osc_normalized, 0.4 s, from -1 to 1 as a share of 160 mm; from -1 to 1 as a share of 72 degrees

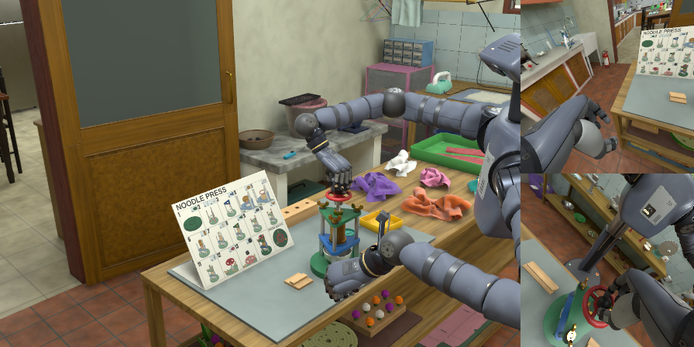R 512 -161 289, 0 -1 -100, -95 32 -1, 9, tips 15 30 124, 15 65 125, 7 44 70, -10 40 62, -21 40 56. L 442 301 234, 7 -42 -91, -99 -17 0, 15, tips 15 -26 124, 15 -68 125, 7 -43 74, -10 -40 66, -22 -39 59. Base. Camera 317 1412 978, 25 -89 -37, -97 -26 -3

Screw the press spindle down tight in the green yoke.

[0.002, -0.003, -0.007, 0.001, -0.006, -0.675, 1.00, 0.000, 0.000, 0.000, 0.000, 0.000, 0.000, 0.000, 0.001, -0.020, 0.000, 0.003, -0.018, -0.003, 0.005, -0.020, 0.000, 0.000, 0.000, 0.000, 0.000, 0.000, 0.68, 0.000, 0.000, 0.000, 0.000, 0.000, 0.000, 0.000, 0.000, 0.000, 0.000, 0.000, 0.000, 0.000, 0.000, 0.000, 0.000, 0.000, 0.000]
